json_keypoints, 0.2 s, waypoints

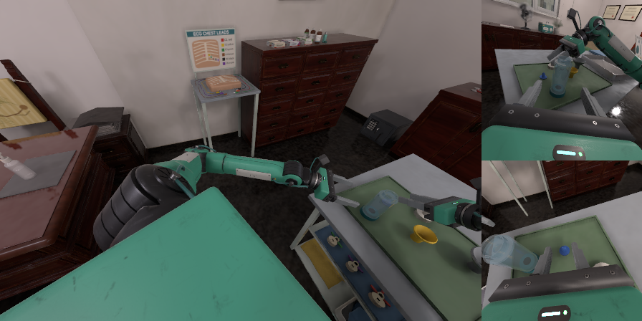R 744 -73 91, 34 70 -62, 90 -43 0, 40. L 596 66 108, 56 -81 -17, -82 -58 1, 80. Base. Camera 106 64 579, 44 55 -71, 78 -63 0
{"right": {"points": [703.4, -157.2, 166.0, 717.2, -59.7, 91.2, 771.3, -85.8, 91.2]}, "left": {"points": [527.9, 163.0, 128.7, 554.8, 37.4, 108.6, 636.6, 95.0, 107.2]}, "base": [0.0, 0.0, 0.000]}

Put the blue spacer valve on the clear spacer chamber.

{"right": {"points": [706.4, -152.4, 155.7, 720.2, -54.9, 80.9, 774.2, -81.0, 80.9]}, "left": {"points": [547.2, 137.5, 120.4, 574.2, 12.0, 100.2, 655.9, 69.6, 98.9]}, "base": [0.0, 0.1, 0.000]}
